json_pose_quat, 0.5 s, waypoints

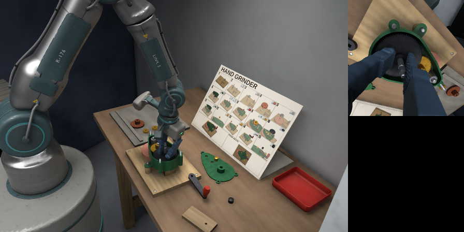R 406 -138 94, 1 17 -99, 2 99 17, 21. Base. Camera -213 -674 759, 66 52 -54, 62 -78 1
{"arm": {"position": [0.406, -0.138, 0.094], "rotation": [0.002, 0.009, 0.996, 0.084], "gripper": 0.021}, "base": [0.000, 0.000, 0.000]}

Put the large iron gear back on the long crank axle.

{"arm": {"gripper": 0.036}}
